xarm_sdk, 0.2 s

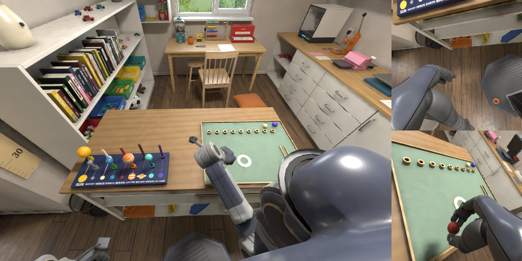R 357 -288 125, 0 -1 -100, 29 -96 1, 20, tips 15 28 124, 23 65 125, 6 62 125, -10 42 58, -22 41 53. L 187 214 136, -52 -9 -85, -84 -14 53, 96, tips 15 12 123, 21 -106 124, 4 -106 125, -13 -107 122, -28 -104 102. Base. Head -26 48. Camera 102 -35 728, 60 -30 -74, -45 -90 0
right.set_servo_cartesian([357.0, -288.2, 125.1, 179.5, 0.3, 16.7])
right.set_gripper_position(181)
right.move_thumb(15.1, 28.5, 124.2)
right.move_index(23.1, 65.3, 125.2)
right.move_middle(5.7, 62.4, 125.0)
right.move_ring(-10.0, 41.9, 57.9)
right.move_little(-21.7, 40.9, 52.5)
left.set_servo_cartesian([187.0, 213.8, 135.6, 148.1, -0.1, -80.1])
left.set_gripper_position(850)
left.move_thumb(15.0, 12.0, 123.1)
left.move_index(21.1, -105.7, 124.2)
left.move_middle(4.0, -106.2, 125.3)
left.move_ring(-12.5, -106.9, 121.5)
left.move_little(-28.1, -104.4, 102.2)
base.move(0.0, 0.0, 0.0)
head.move(-26.4, 48.0)

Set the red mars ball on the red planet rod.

right.set_servo_cartesian([384.4, -251.5, 132.9, 179.6, 0.1, 25.4])
right.set_gripper_position(48)
right.move_thumb(14.8, 34.6, 123.0)
right.move_index(23.6, 63.9, 124.4)
right.move_middle(5.7, 58.3, 123.3)
right.move_ring(-10.1, 42.0, 57.7)
right.move_little(-21.1, 40.9, 52.9)
left.set_servo_cartesian([186.9, 213.9, 135.6, 148.0, -0.2, -80.1])
head.move(-26.4, 47.9)
